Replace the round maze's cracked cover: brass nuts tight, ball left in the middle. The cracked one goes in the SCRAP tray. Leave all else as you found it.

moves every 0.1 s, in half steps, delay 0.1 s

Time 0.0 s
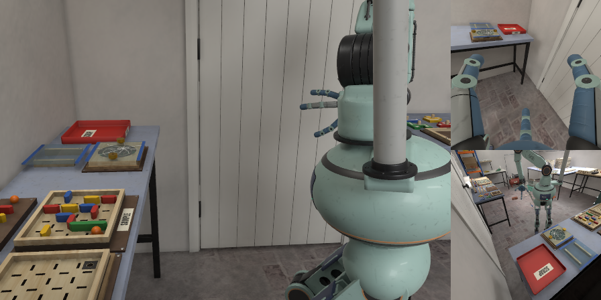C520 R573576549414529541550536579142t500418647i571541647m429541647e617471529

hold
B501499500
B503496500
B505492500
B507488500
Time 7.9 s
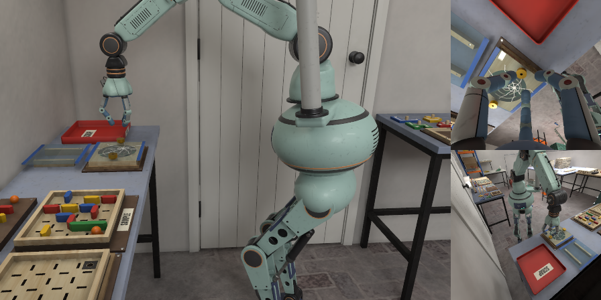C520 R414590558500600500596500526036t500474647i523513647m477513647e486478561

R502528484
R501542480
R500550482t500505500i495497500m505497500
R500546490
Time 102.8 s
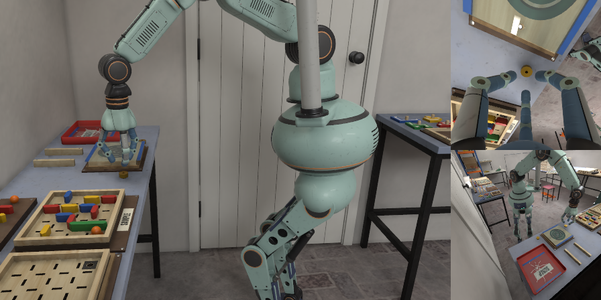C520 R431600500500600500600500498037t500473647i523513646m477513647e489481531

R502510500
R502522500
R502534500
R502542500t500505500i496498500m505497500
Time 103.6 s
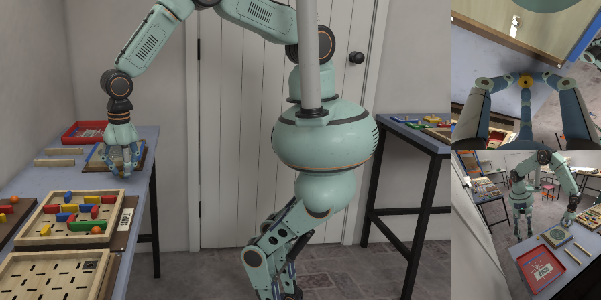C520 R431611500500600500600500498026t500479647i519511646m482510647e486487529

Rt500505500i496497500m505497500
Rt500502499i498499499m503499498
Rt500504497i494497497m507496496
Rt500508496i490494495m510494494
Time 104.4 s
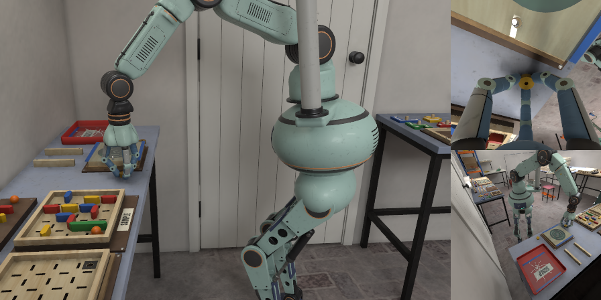C520 R431611500500600500600500498021t500482646i517510646m485509646e486488529

R500476500
R500454500
R497436505
R481440529500494500500
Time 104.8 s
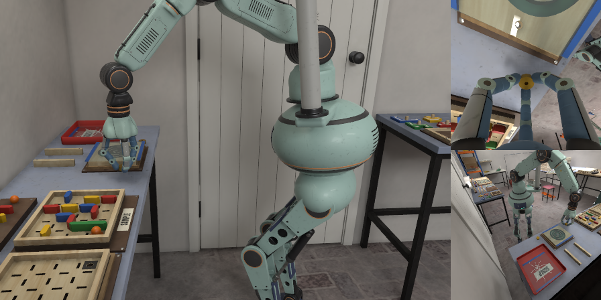C520 R431602500499600500600501498021t500482646i517510646m485509646e489481531

R466458552500486500500
R454482565500484498500
R455504564500484498500
R466512550500488500500
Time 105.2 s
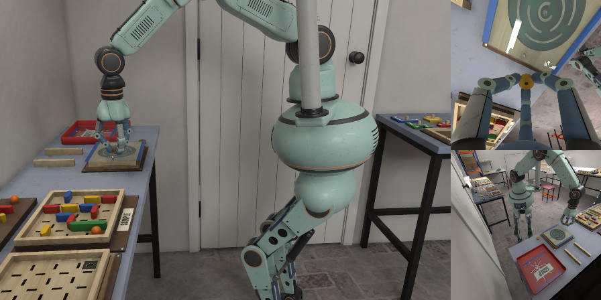C520 R422597513500600500600500509021t500482646i517510646m485509646e487482538

R481506530500492500500
R491502514
hold
hold
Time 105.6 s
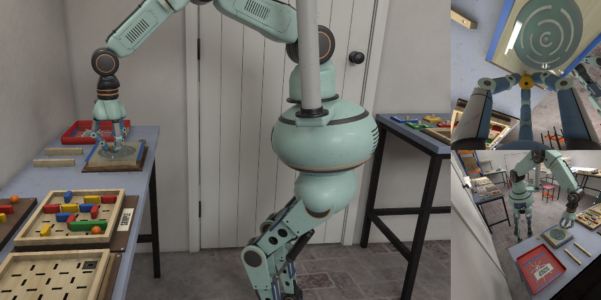C520 R419598517500600500599500513021t500482646i517510646m485509646e485484540

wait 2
R496506499
R494512499
R494514499
R498510500
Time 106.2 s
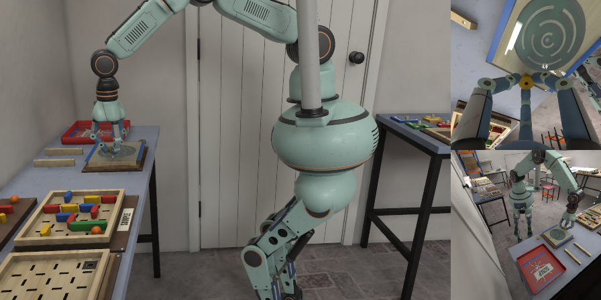C520 R419600517500600500599500513021t500482646i517510646m485509646e484486540

R500508500
R500508500
R500508500
R500508500
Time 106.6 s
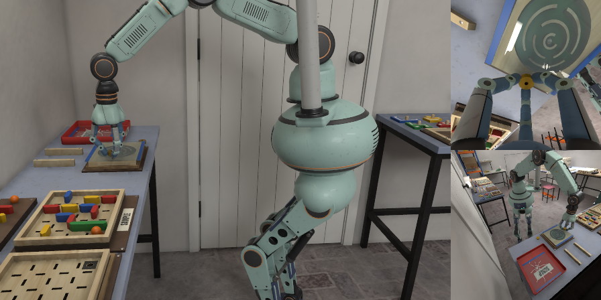C520 R419602517500600500599500513021t500482646i517510646m485509646e484487540

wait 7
R498500500
Rt500507497i489493494m511495495
hold
hold
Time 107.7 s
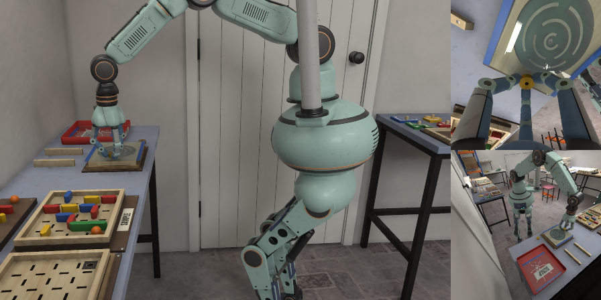C520 R419603517500600500599500513021t500483646i517510646m485509647e484487540

R498500500500550502500
R498500500500600502500
R500500500500618500500
R500500500500620500500
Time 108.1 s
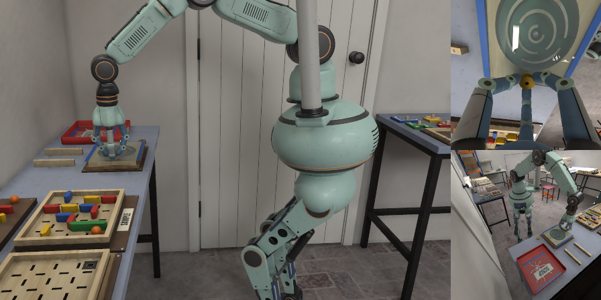C520 R418603517500600500589500455021t500482646i518509646m486510646e484487540

R500500500500618500500
R500500500500618500500
R500500500500618500500i487496494m509494495
R500500498500618502500
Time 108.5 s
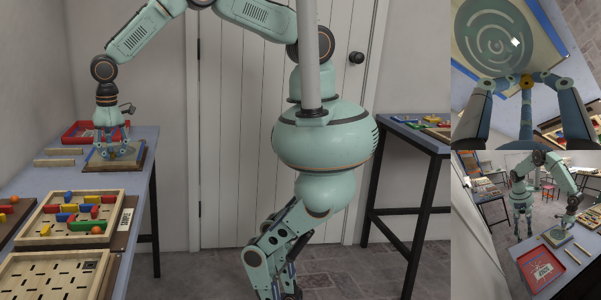C520 R418603517500600500520500402021t500482646i518509646m486509646e484487540

R500500498500618502500
R500500498500618500500
R500500498500618500500
R501500496500620500500
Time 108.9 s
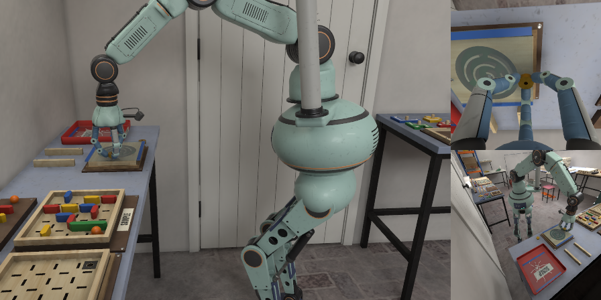C520 R418603517500600500436500423021t500481646i517509646m485508646e484487540

R501500496500618502500
R499500496500620502500
R499500496498618502500
R499500496498618502500
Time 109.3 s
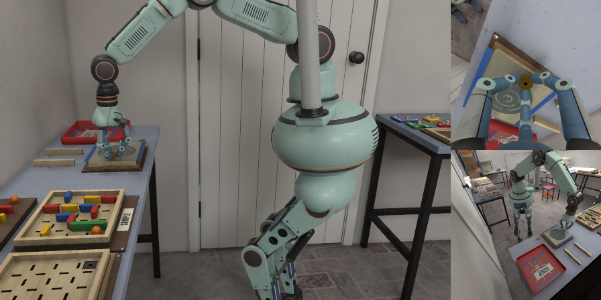C520 R419603517500600500400500502021t500481646i515510645m483508647e484487540

R499500496500618500500i491495496
R497500495500616500500
R497500497500620502500
R497500497500620502500
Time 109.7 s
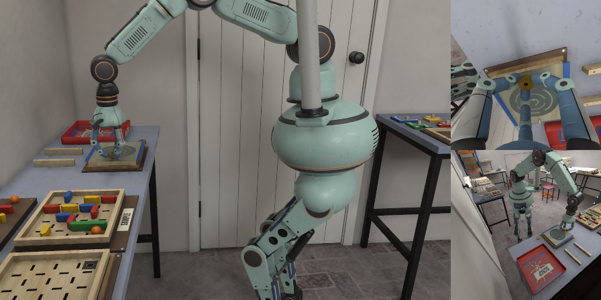C520 R419603517501600500431500572021t500482646i515510645m483509647e484487540

R497500497500616502500
R497500497500620502500
R497500497500620502500
R497500497500620502500t500505498i493495497m509495496
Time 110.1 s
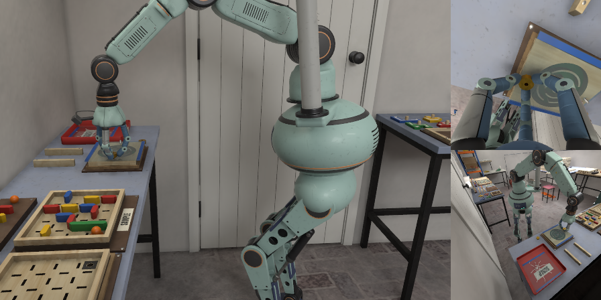C520 R419603517500600500524500597021t500483646i516511646m484509647e484487540

R496500499500620502500t500502500i497498499m503498499
R498500500500608500500t500498500i501500500m499500500
R498500500500570500500t500496500i502501500m497501500
Rt500496500i502502500m496501500
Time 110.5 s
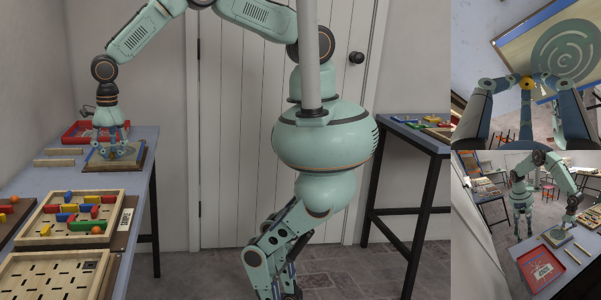C520 R418603517500600500584500555025t500481646i518511646m482510647e484487540

Rt500497500
Rm498501500
R500500500500492500500t500498500i501500500
R500500500500450500500
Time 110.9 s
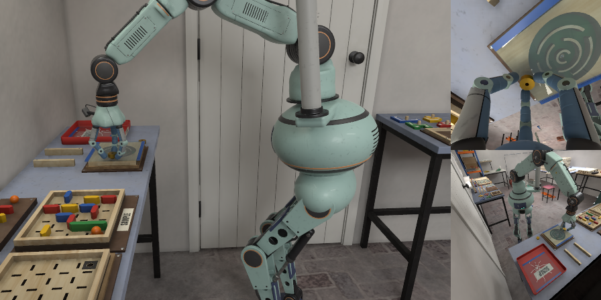C520 R418603517500600500583500556030t500478646i519512646m479511647e484487540

R500498500500406500500
R500498500500386500500i501500500
R500498500500384500500
R500498500500380500500
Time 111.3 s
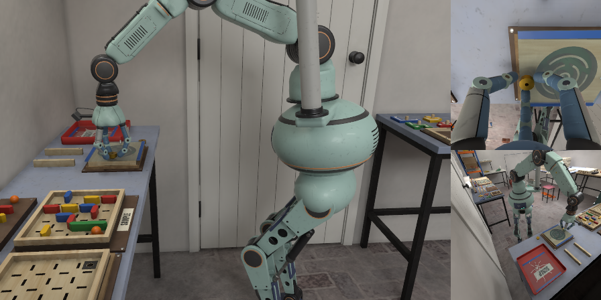C520 R418603516500600500518500598031t500476646i520512647m479511647e484487540

R500500500500382498500
R500500500500382498500
R500500500500382500500
R500500500500382500500
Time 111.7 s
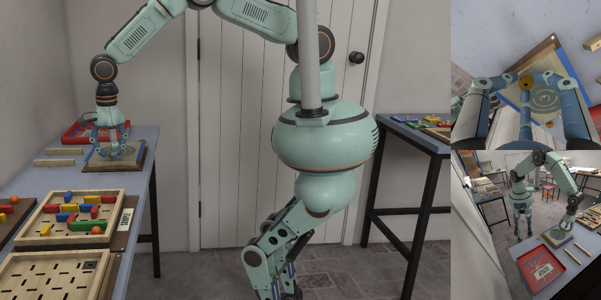C520 R418603516500600500434500575032t500476646i520512647m479511647e484487540

R500500500500382500500
R500500500500380500500
R500500500500380498500
R500500500500380498500
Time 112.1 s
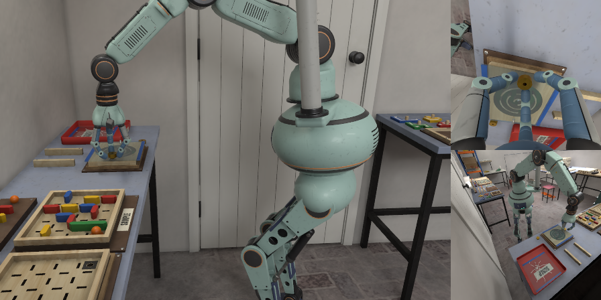C520 R418603516500600500400500496032t500476646i520512647m479511647e484487540

R500500500500382500500
R500500500500384500500
R500500500500382498500
R500500500500380498500
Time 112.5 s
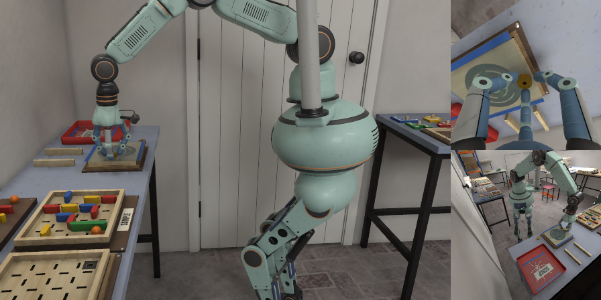C520 R418603516500600500433500426032t500476646i520512647m479511647e484487540

R500500500500382500500
R500500500500380500500
R500500500500382500500
R500502500500382500500
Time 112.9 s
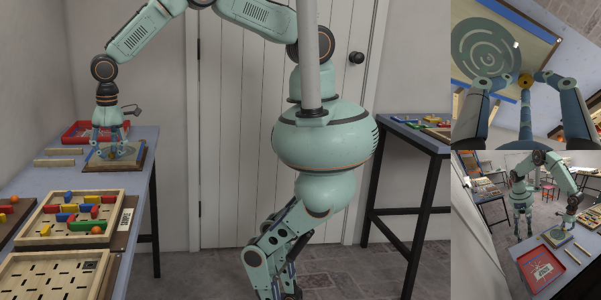C520 R418603516500600500527500404032t500476646i520512647m479511647e484487540

R500502500500382500500
R500500500500382498500
R500500500500382498500t500505500i496497500m505498499
R500502500500380500500
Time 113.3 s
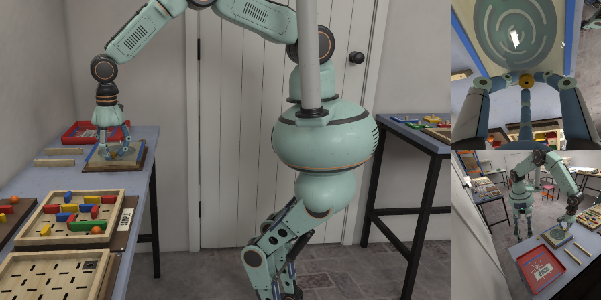C520 R418603516500600500587500451031t500477646i520512647m479511647e484487540

R500502500500392500500i496497500m505498500
R500500500500432500500t500505500i501500500m504498500
R500500500500474500500m499500500
Rt500501500i497497499m502499499
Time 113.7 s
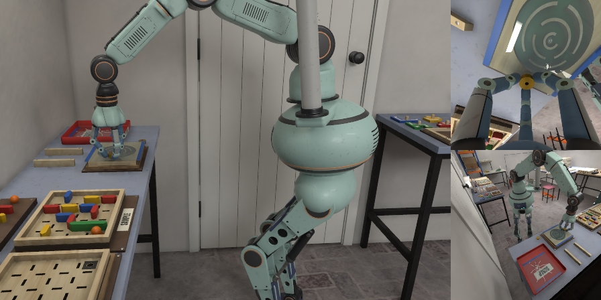C520 R418603516500600500599500513024t500482647i519512647m483509647e484487540

Rt500503498i491494496m507497497
R500500500t500504497i490494496m509496496
Rt500505497i490494496m509496496
R498500500500526500500
R498500500500570502500i491495496
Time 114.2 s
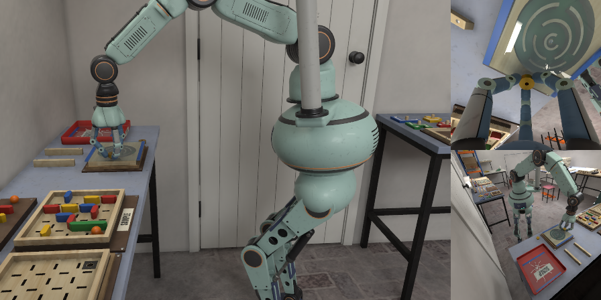C520 R418603517500600500599500511022t500482646i518511647m484509646e484487540

R500500500500600502500
R500500500500608500500t500505498i489496495m508494496
R500500500500612500500t500506498i488496495m509494496
R500500500500610500500t500507497i487496494m510494495
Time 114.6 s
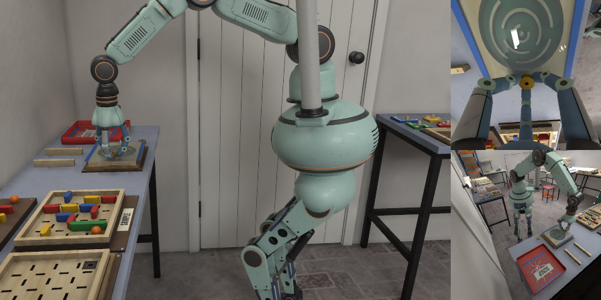C520 R418603517500600500574500432021t500482646i518509647m485509646e484487540

R500500500500608500500t500508497i486496494m510494495
R500500498500610500500
R500500498500610502500
R500500498500612502500
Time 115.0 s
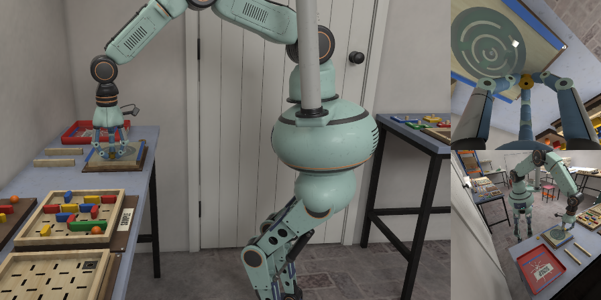C520 R418603517500600500510500401021t500482646i517510646m485508646e484487540

R500500498500610500500
R500500498500610500500
R500500498500610500500t500509496i489496495
R501500496500608500500
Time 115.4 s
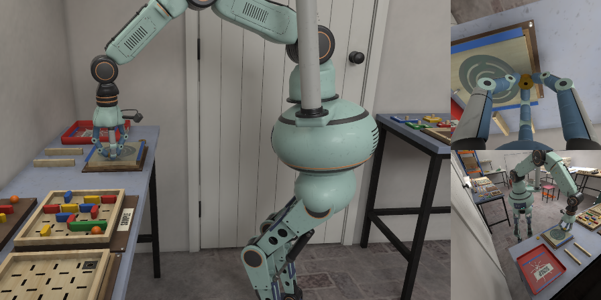C520 R418603517500600500425500433021t500481647i516510646m484508646e484487540

R499500496500608502500
R499500496500608502500
R499500496500608502500
R499500496500612502500i491495496m512496495
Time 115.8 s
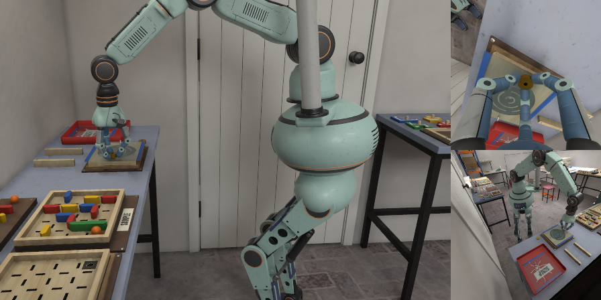C520 R419603517500600500400500499021t500482646i515510646m483508646e484487540

R498500498500612502500
R497500497498608502500
R497500497500610502500i492494496m513495494
R497500497500610502500
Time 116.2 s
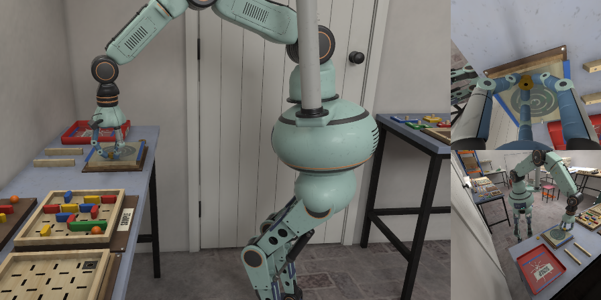C520 R419603517500600500441500581021t500482646i515511646m483509647e484487540

R497500497500608502500
R497500497500610502500
R497500497500608502500
R496500499500610502500
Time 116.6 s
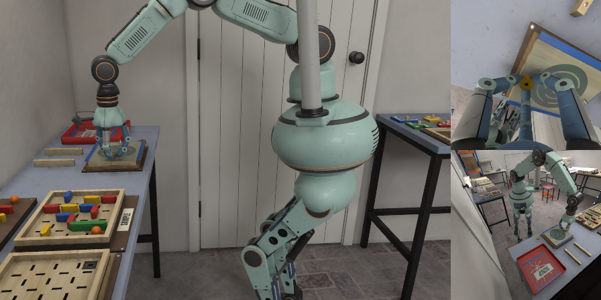C520 R419603517500600500520500598021t500483646i516511647m484510647e484487540

R496500499500610500500t500504498i495496498m506497497
R496500499500612500500t500499500i499500500m500499500
R498500500500586502500t500497500i501501500m498501500
R498500500500540502500t500495500i503502499m496501500
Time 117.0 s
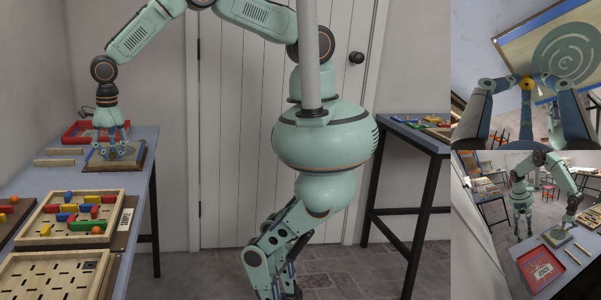C520 R418603516500600500579500561023t500482646i517511647m483511647e483488540

hold
hold
Rt500499500i501500500
R500500500500472500500t500499501m499501500
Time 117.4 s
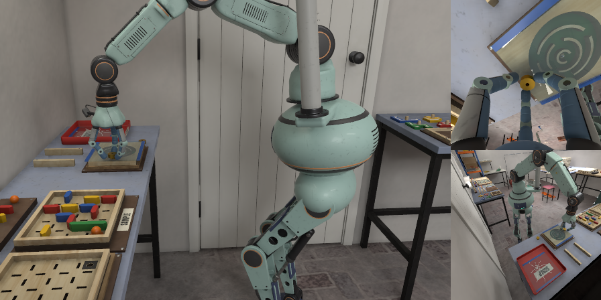C520 R418603516500600500585500553030t500478646i520513646m480511647e484487540

R500500500500424500500t500499501
R500498500500392498500
R500498500500382498500t500499500
R500498500500382500500
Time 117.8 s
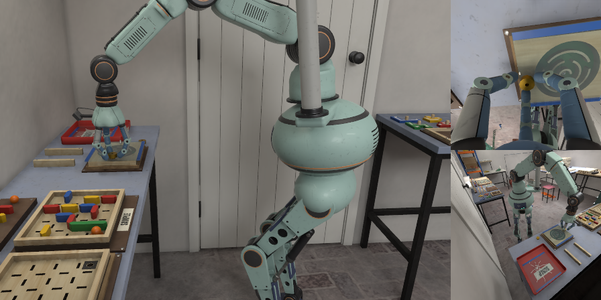C520 R418603516500600500541500591032t500477647i520513646m479512647e484487540

R500500500500380500500
R500500500500380500500
R500500500500382498500
R500498502500384498500
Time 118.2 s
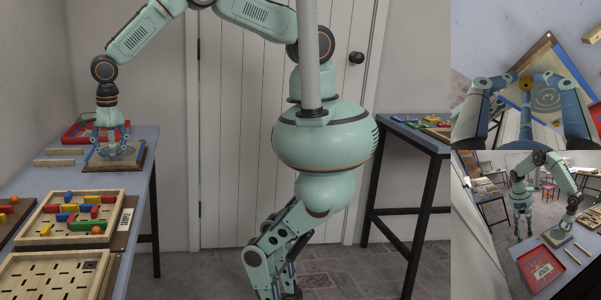C520 R418603516500600500444500583032t500476647i520513646m479512647e484487539

R500500500500382500500
R500500500500384500500
R500500500500380498500
R500500500500380498500
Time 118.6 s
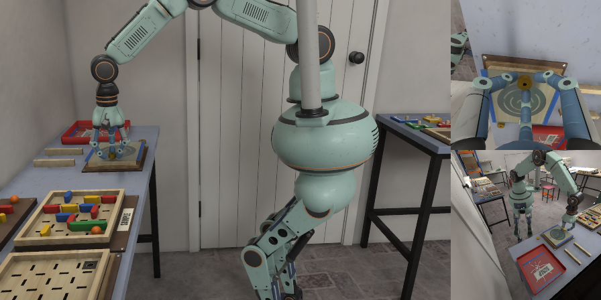C520 R418603516500600500400500508032t500476647i520513646m479512647e484487540

R500500500500382498500
R500500500500384500500
R500500500500380500500
R500500500500380498500
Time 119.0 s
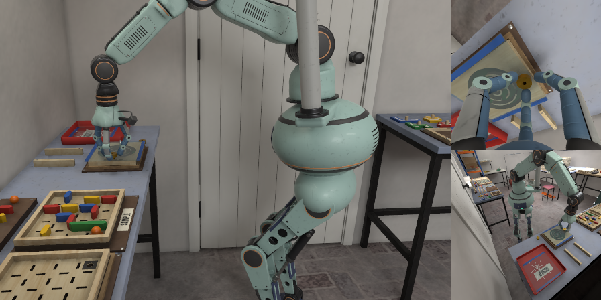C520 R418603516499600500432500426032t500476647i520513646m479512647e484487540

R500500500500382498500
R500500500500380500500
R500498500500384500500
R500500500500382498500
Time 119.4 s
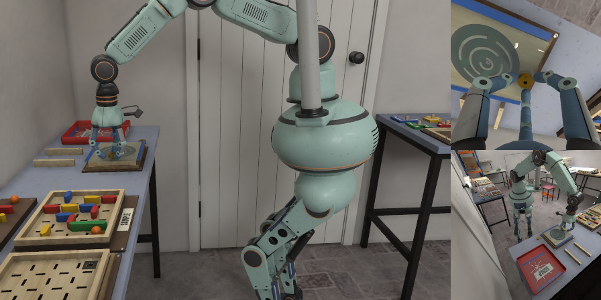C520 R418603516500600500514500401032t500476647i520513646m479512647e484487540

R500500500500380498500
R500500500500384500500
R500500500500382500500
R500502500500382500500t500505500i497497501m505497500
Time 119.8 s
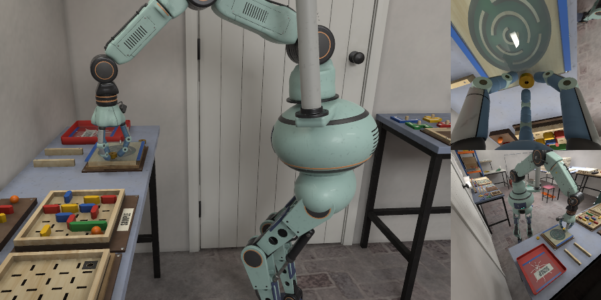C520 R418603516500600500581500441032t500476647i520513646m479512647e484487540

R500502500500382500500
R500500500500406500500t500505500i496497500m505497500
R500500500500458500500t500505500i499499500m505497500
Rt500505500i500499499m501500500
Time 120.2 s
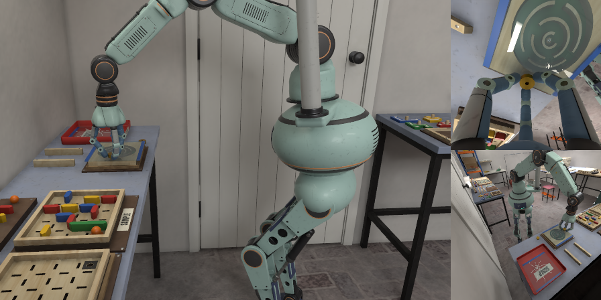C520 R418603516500600500599500512024t500482647i518512648m483509647e484487540

Rt500501499i497496498m503499498
R500500500500500500500t500504497i491493496m507496496
Rt500505497i489492495m510494495
R500500500500526500500i490493496m509495496
R498500500500574500500t500506498i491494496
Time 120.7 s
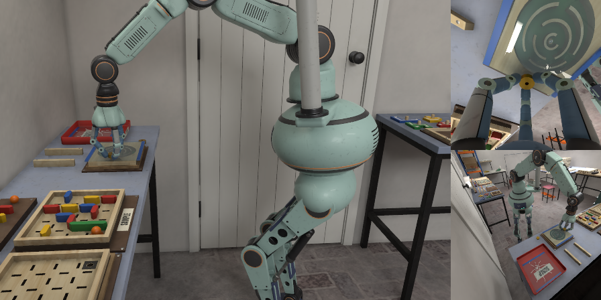C520 R419603516500600500600500505022t500482646i518511647m484509647e484487540

R498500500500608500500
R500500500500618500500t500506497i489495495
R500500500500618500500t500507497i488495495m509494496
R500500500500620500500t500508496i486495494m510493495
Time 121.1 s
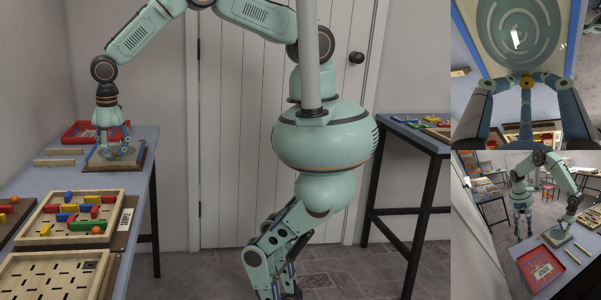C520 R418603517500600500569500427022t500482646i518510647m485509646e484487540

R500500500500616502500t500509496
R500500498500618502500
R500500498500620500500
R500500498500620500500
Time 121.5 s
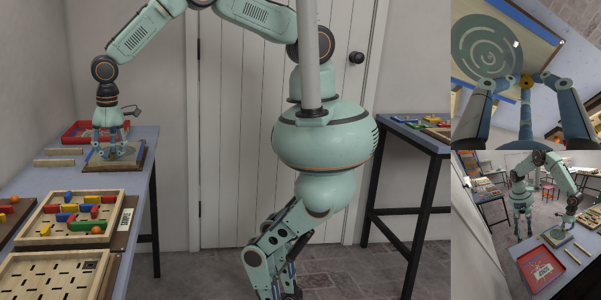C520 R418603517499600500498500400021t500482647i517510647m485508646e484487540

R500500498500616500500
R501500496500618500500
R501500496500618502500
R501500496500618502500i490495495
